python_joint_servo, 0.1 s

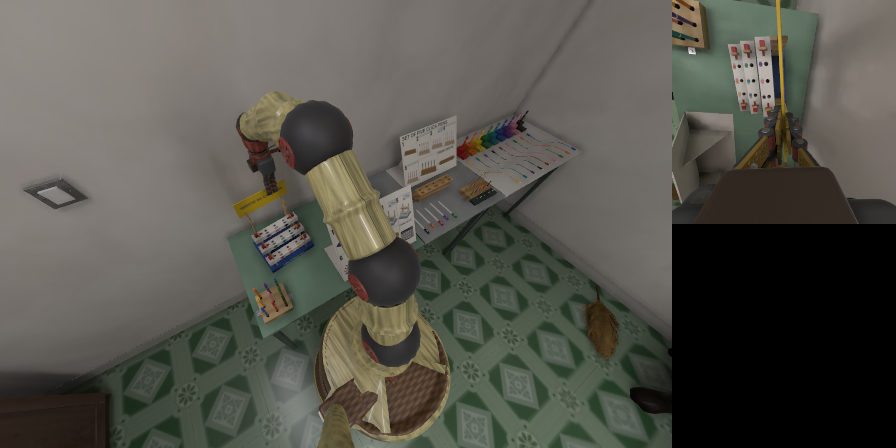R joints 0 20 24 76 0 56 -93, 696 0 314, 7 0 -100, 100 6 7, 2. Torso joints 249. Camera 38 150 969, 46 -33 -82, -58 -82 0
arm.servo_j([0.001, 0.347, 0.419, 1.321, 0.001, 0.984, -1.630])
arm.gripper.move(0.002)
torso.move(0.249)

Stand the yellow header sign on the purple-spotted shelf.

arm.servo_j([0.002, 0.349, 0.421, 1.321, 0.002, 0.979, -1.631])
arm.gripper.move(0.000)
